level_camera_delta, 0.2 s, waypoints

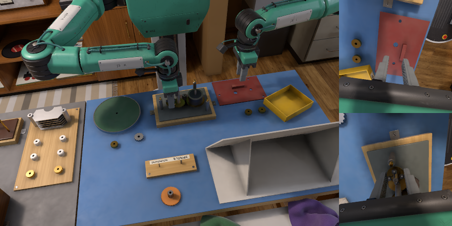R -47 719 679, 0 100 0, -14 0 99, 35. L 215 691 766, 0 100 -1, -14 0 99, 28. Base. Camera 784, -5 76 65, 100 7 0

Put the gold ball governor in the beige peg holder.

R499499500500500500465 L490470460501500499500 B500500500
